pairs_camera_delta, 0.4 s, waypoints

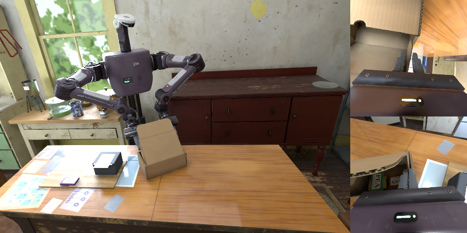R -185 163 1131, 38 82 -43, -92 26 -30, 2. L -4 116 1200, 39 82 -42, 89 -21 41, 18. Base. Camera 743, -7 -90 -42

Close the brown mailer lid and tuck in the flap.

R: position x=+0 y=+0 z=+0 rotation rx=+0.3 ry=+0.0 rz=-0.1 grip=+2 | L: position x=-3 y=-26 z=+15 rotation rx=+0.1 ry=-0.2 rz=+0.0 grip=+12 | base forward=+0 left=+0 turn_left=+0.0
